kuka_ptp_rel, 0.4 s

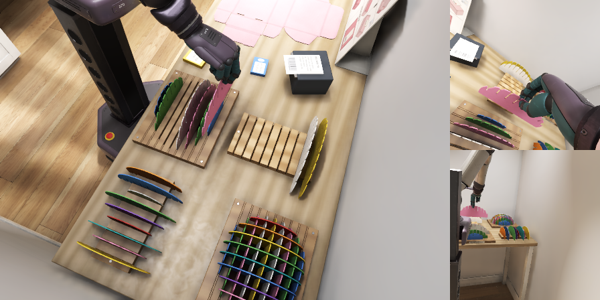R joints 62 31 51 117 0 4 -36, 531 -80 227, 12 1 -99, 97 21 12, 0, tips 15 40 124, 23 53 125, 6 52 125, -10 42 56, -22 42 51. Torso joints 741. Base. Camera 778 -460 754, -23 38 -90, 82 57 3

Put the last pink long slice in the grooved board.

PTP_REL {A1 25.71, A2 1.49, A3 15.28, A4 13.25, A5 -3.77, A6 -2.21, A7 -6.37}
GRIP(0.4)
